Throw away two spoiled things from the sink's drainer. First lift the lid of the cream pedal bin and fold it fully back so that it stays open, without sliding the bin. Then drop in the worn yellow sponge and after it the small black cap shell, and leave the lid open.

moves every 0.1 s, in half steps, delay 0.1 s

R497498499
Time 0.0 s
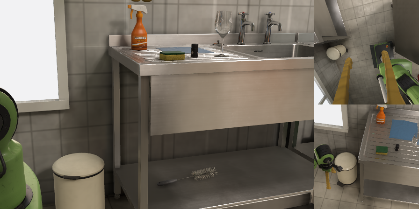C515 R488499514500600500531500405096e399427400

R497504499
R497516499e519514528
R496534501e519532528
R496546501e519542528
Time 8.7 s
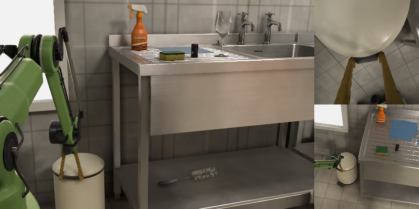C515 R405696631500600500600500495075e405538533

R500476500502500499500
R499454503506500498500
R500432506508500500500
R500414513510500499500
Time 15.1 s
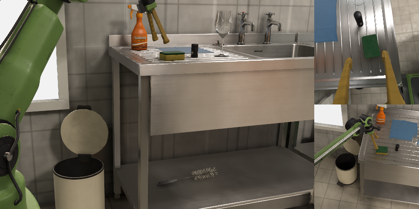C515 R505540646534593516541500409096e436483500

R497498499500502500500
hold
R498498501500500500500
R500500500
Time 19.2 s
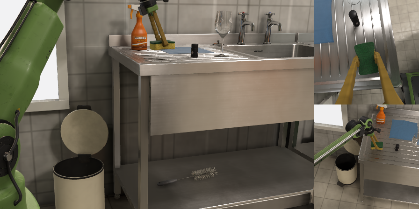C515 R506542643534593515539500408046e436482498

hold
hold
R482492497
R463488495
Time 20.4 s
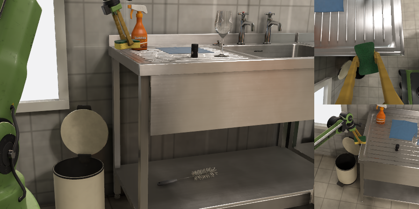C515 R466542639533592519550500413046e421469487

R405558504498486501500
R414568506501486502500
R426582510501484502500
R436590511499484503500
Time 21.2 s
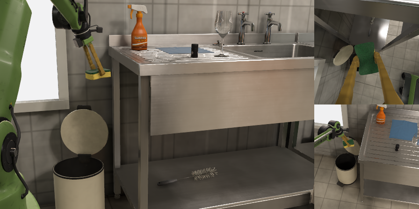C515 R436577643528592526568500427046e411471491

R465604517500484500500
R467606516500484500500
R469606514501484502500
R467606516499484503500
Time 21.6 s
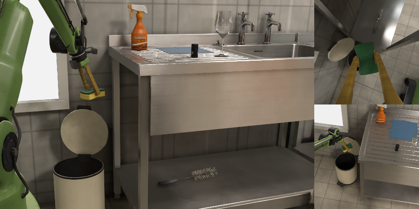C515 R429600646525592529576500435046e409479500

R465604517498484501500
R467604514500486500500
R467604514500486500500
R467602514498486501500
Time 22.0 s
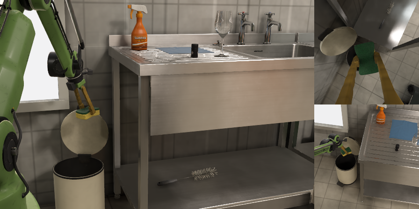C515 R422623650521592532583500444046e407490509

R465604517498486501500
R467604514500486500500
R467606516500486500500
R467606516501488502500
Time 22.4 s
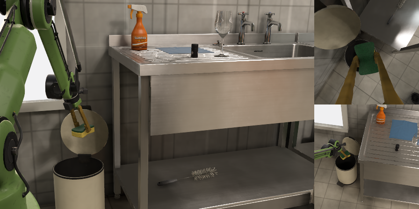C515 R415646653518592534588499453046e405503519

R470604518499488503500
R472604517498490501500
R474606516500492500500
R478606515
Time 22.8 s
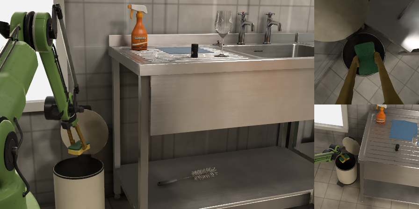C515 R409669657515593534592500460046e403521528

R484604517500498500500
R489600518
R493574513
R498546507500500500533
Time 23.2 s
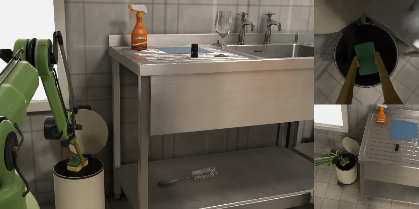C515 R406691661515593535592500462046e401541534

R501520504
hold
hold
R497498499
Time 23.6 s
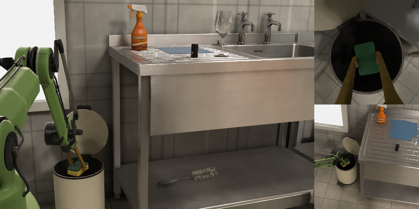C515 R406696661515593535592500462058e401547535

hold
hold
hold
R500498500
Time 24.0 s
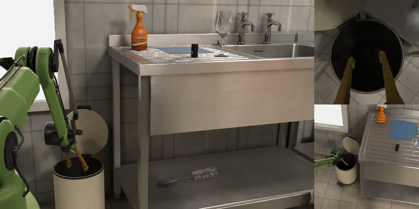C515 R406696661515593535592500462079e401547535

hold
hold
hold
R499482496
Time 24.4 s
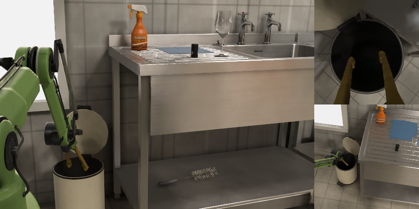C515 R406696661515593535592500462079e401547535

R498462492
R498432488
R504412486
R510394484
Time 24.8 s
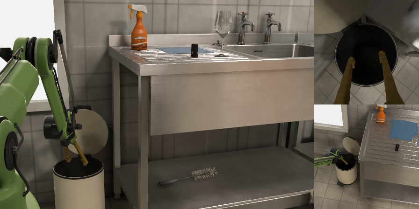C515 R406686660515593535592500462079e401540534

R512392484502500499483
R516390483
R518394484504500499500
R521390487
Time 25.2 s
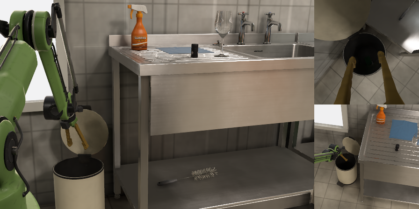C515 R409663656515592536592500462069e403520527

R523390487503500497500
R525392486503500497500
R524394484506500498500
R525394486506500498500
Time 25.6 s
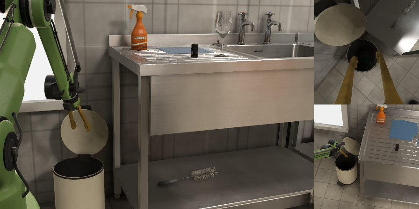C515 R415640653516591538593500462062e405502518

R525394486505500496500
R527392487505500496500
R529394487506500498500
R529392487506500498500
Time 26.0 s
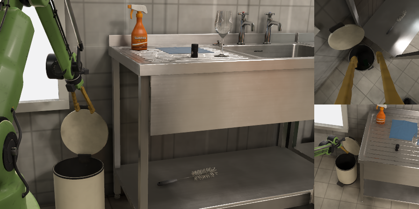C515 R421617651517590541593500462062e407487507

R529394487505500496500
R529394487505500496500
R532394488506500498500
R534398489506500498500
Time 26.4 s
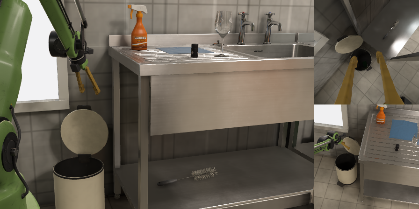C515 R428591648518588545593500462062e410473493

R536396489505500496500
R538398488505500496500
R543400489508500498500
R551402490508500498500
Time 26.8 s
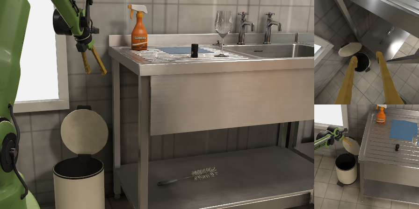C515 R436572646519586547593500462062e412466485

R556406493505500496500
R563412495505500496500
R572418497505500496500
R582430500506500498500
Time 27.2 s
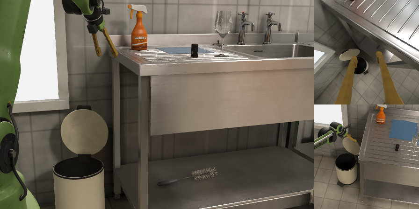C515 R449553644520584550593500463062e416461476

R589440504508500498500
R597450503
R600460507505500496500
R604472510505500496500
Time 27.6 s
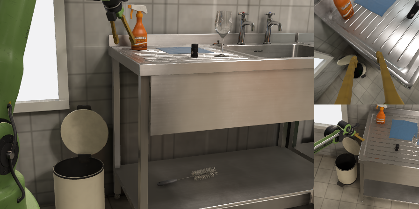C515 R469540645521582553593500463062e421460474

R604476510505500496500
R606482511505500496500
R609488513505500496500
R607490513
